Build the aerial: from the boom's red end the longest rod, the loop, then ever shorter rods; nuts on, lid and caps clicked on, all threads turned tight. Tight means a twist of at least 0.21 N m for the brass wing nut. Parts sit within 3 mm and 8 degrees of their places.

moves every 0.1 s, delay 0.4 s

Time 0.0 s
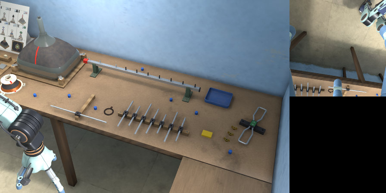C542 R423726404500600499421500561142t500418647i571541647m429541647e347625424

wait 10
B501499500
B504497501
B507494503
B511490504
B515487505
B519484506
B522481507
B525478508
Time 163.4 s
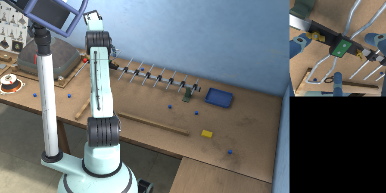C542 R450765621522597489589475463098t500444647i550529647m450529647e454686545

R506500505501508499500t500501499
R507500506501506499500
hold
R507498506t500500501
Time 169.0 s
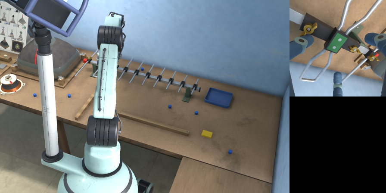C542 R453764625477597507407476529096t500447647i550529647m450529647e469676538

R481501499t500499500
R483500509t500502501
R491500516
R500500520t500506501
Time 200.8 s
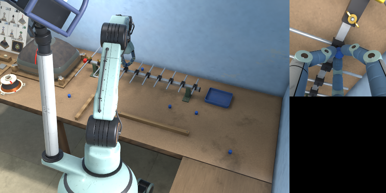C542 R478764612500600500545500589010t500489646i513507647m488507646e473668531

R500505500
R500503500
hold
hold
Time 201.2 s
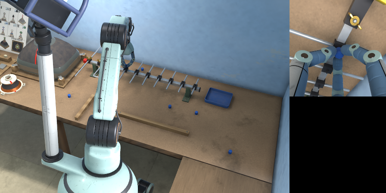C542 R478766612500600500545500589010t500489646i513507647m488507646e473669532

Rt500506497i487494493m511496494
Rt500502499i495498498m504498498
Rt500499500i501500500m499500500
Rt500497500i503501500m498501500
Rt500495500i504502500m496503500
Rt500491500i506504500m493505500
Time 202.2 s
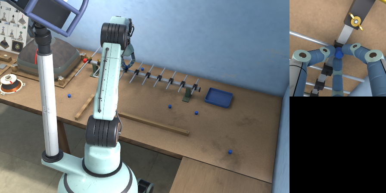C542 R478767612500600500545500589016t500486646i515509647m486508646e473669532

R500498500
R500490501
R501483503
R505487509
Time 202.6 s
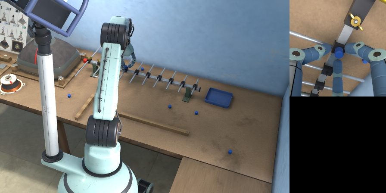C542 R478767612500600500545500589028t500478646i519511647m481511646e473669532

R508497517
R506506514
R503511506
R501511501
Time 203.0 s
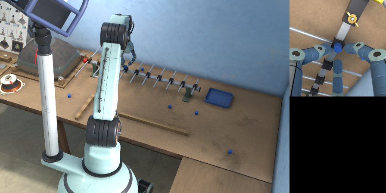C542 R478762613500600500545500589028t500478646i519511647m481511646e473668531

R500511500
R500512500t500499501
R501511501t500497503
hold
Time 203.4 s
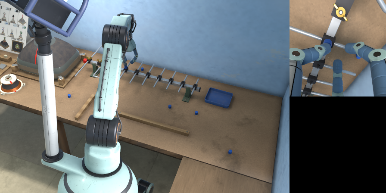C542 R480764617500600500545500589027t500479645i519511647m481511646e474673535

hold
R501500501t500496503
R499490501t500496503
R492480496501498499500t500496502
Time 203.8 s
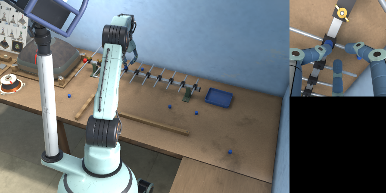C542 R480765617499600499545501589027t500480645i519511647m481511646e474673535

R482475490501496500500t500500499
R466482482500493500500t500501499
R453492475500491500500t500502499
R447497472500490500500
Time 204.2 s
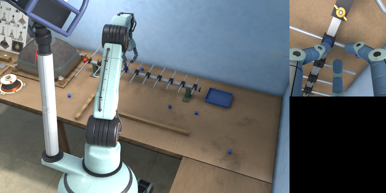C542 R479761617500600500544500590029t500476648i519511647m481511646e474671534

R447499472500488500500
R448500473500487500500
R448500472499487500500
R448500472499487501500
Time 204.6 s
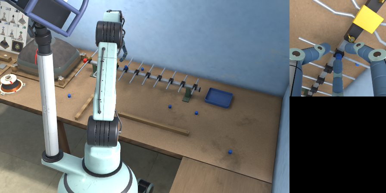C542 R460755607500600500533500595028t500478647i519511647m481511646e467662525

R448500473500486501500
R447501473500486501500
R448503473499487501500
R450511474499487500500
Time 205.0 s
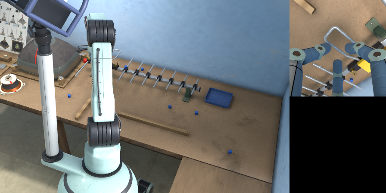C542 R440755596501600500516500599028t500478647i519511647m481511646e462658519

R455522476500488500500
R464536481500490501500
R476544488500492501500
R487540494499494501500
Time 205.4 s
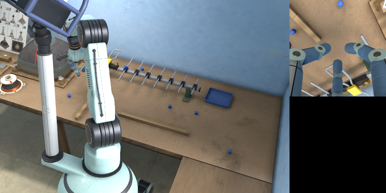C542 R414758582501600500492500600028t500478647i519511647m481511646e454656515

R495529498500496501500
R500515499
R500505500
R500500501500500500500
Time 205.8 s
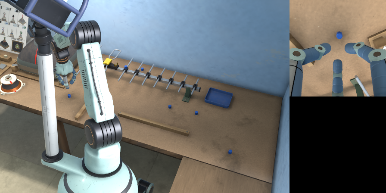C542 R402774576500600500479500598028t500478647i519511647m481511646e446661520

hold
R500502500
R500512502
R501523504
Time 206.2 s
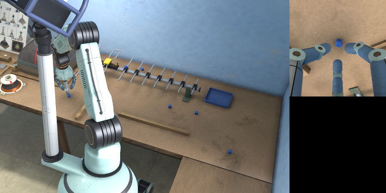C542 R402778576500600500478500597028t500478647i519511647m481511646e445662522

R501526504
R500522502
R500513500
hold
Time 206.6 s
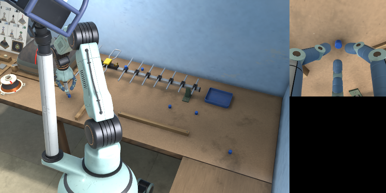C542 R402782577500600500478500597028t500478647i519511647m481511646e444663523

hold
hold
Rt500506500i495497500m504498500
hold
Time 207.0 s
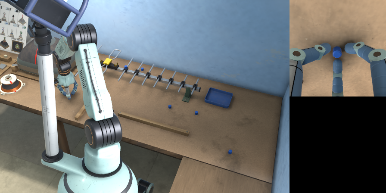C542 R403790577500600500478500597028t500478647i519511647m481511646e442667527

Rt500506500i495497500
Rt500506499i495497499m504498500
Rt500506500i495497500m504498501
Rt500505500i495497500m504498500
Rt500501500i499499500m501499500
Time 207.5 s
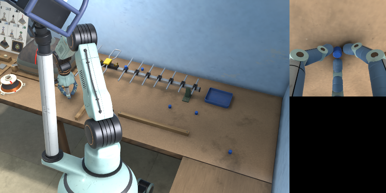C542 R403790577500600500478500597019t500484647i515509647m484509646e442667527

Rt500504497i494496496m506496496
Rt500508495i489493492m511493493
Rt500511494i486492491m514492492
R500494500i487493492
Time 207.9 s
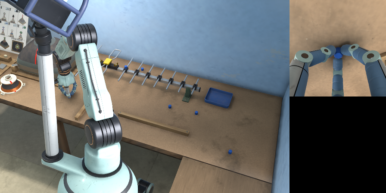C542 R402789577500600500478500597013t500488647i512507648m486508647e442667527

R500485500t500510495m513494493
R500473500500501500500
R501462500500503500500
R506455502500505500500
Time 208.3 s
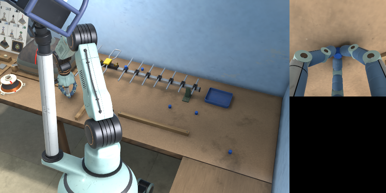C542 R403789577500600500478500597010t500488646i511507646m487507646e442667526

R514451504499508500500
R526454508499510500500
R539465512500510500500
R548479515500511500500
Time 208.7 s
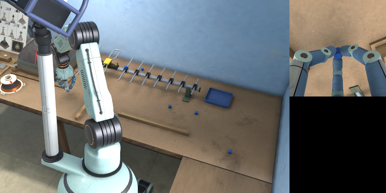C542 R403773578500600501482499598010t500488646i511507646m487507646e447660520

R553490517500513499500
R554497518500513499500
R555500518500513499500
R556500518500513499500
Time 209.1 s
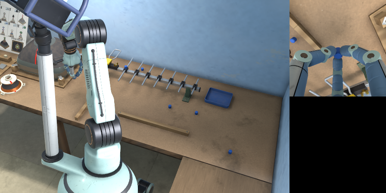C542 R417758582499600500495500600010t500488646i511507646m487507646e454655515

R555500518500513500500
R555501518500513500500
R555501518500513499500
R556500518500512499500
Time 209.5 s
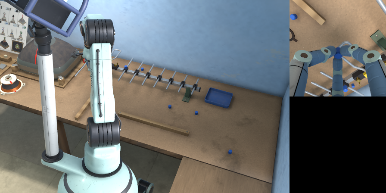C542 R444756591500600500518500598010t500488646i511507646m487507646e464655515

R556501517500511499500
R554503517500510499500
R552507517500509499500
R541512514501506499500
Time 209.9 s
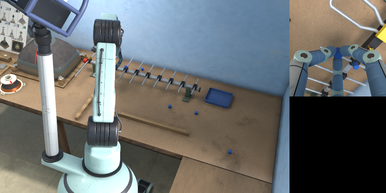C542 R465757598499600500535501594010t500488646i511507646m487507646e469657518

R525517508501504499500
R511515504
hold
R500501500
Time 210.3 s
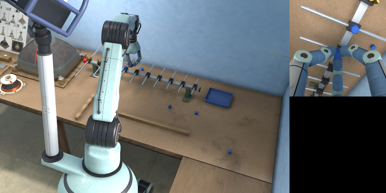C542 R491760605499600500549501587010t500488646i511507646m487507646e478664526

hold
hold
hold
R500501499
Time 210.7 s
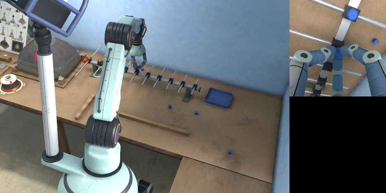C542 R493764606500600500550500587010t500488646i511507646m487507646e479666528

R500503498
R500505499i488492493m513493493
R500506500
R500506500
R500505499
R500503499
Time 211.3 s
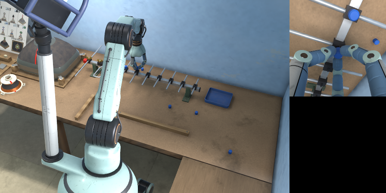C542 R493765606500600500550500587010t500488646i511507646m487507646e479666528

hold
R500501500
hold
Rt500508496i490494495m510494495
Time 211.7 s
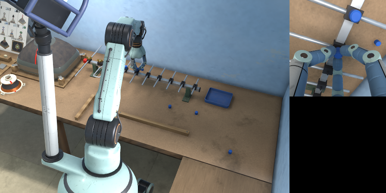C542 R493767606500600500550500587010t500488646i511506646m487507646e479666528

Rt500503498i496498498m504498498
R500499500t500499500i501500500m499500500
Rt500497500i502501500m497501500
Rt500495500i504502500m496502500
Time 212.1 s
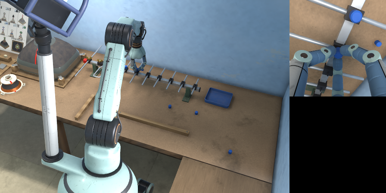C542 R493767606500600500550500587010t500488646i511506646m487507646e479667528

Rt500491500i507504500m493504500
Rt500493500i506504500m496503500
Ri504502500
Ri501501500
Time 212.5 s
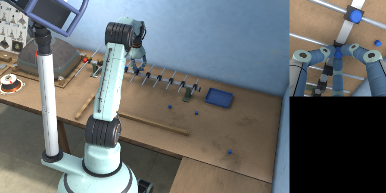C542 R493767606500600500550500587015t500486646i513507647m485508646e479667528

hold
R500498500
R500490501
R501483503
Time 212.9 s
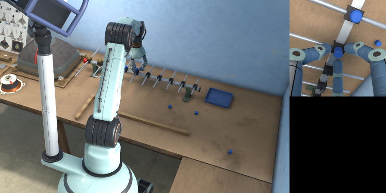C542 R493767606500600500550500587028t500478646i519511647m481511646e479667528

R506488509
R510497516
R507506513
R502511505
R500512500
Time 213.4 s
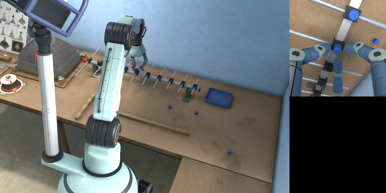C542 R493763606500600500550500587028t500478646i519511647m481511646e479666527

R500511499t500499501
R501512500
R501510501t500496503
hold
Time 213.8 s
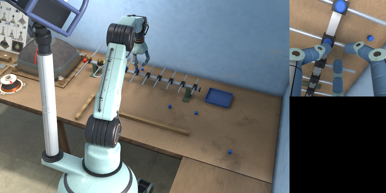C542 R496764611500600500550500587028t500479646i519511647m481511646e480670531

Rt500496504
R501509501t500495504
R501501501
R501492502t500494504
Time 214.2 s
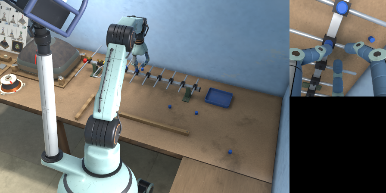C542 R496765611500600500550501587027t500480644i519511647m481511646e480670532

R502487511
R503485524502500499500t500500499
R504496539503500498500t500503498
R506509549503500497500
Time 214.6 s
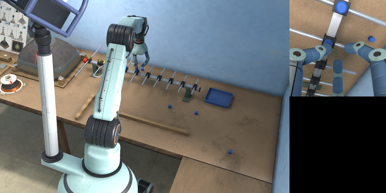C542 R496764611500600499550501587027t500479646i519511647m481511646e480670532

R506527542503500497500
R505540529504500497500
R504538516504500498500
R503530507
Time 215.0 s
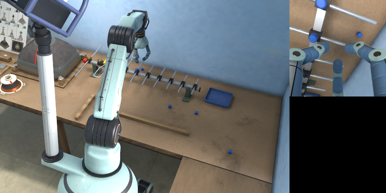C542 R498761624502600502550497586029t500477647i519511647m481511646e481682541

R502517502
hold
hold
hold
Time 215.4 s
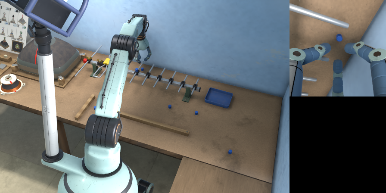C542 R500776635505600506550492586028t500478647i519511647m481511646e481694548

R501513502
R501525503
R501527503
R501521501
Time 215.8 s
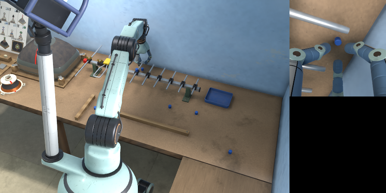C542 R500778635505600507550492586028t500478647i519511647m481511646e481695548

R501512501
R501504500
hold
hold
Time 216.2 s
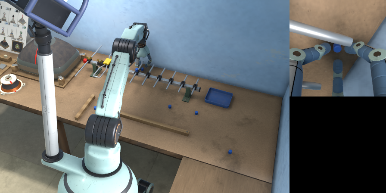C542 R500788636505600506550492586028t500478647i519511647m481511646e482700551

Rt500506499i496498500m504498500
hold
Rt500506500i496498500m504498500
Rt500505500i496497500m504497500
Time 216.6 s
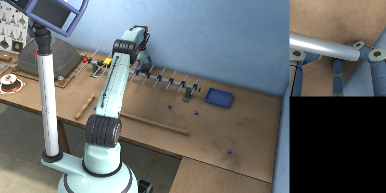C542 R501790636505600507550492586028t500478647i519511647m481511646e482701551

Rt500504500i496497500m504497500
Rt500505500i496497500m504497500
Rt500505500i495497500m504497500
Rt500503499i496498498m504498498
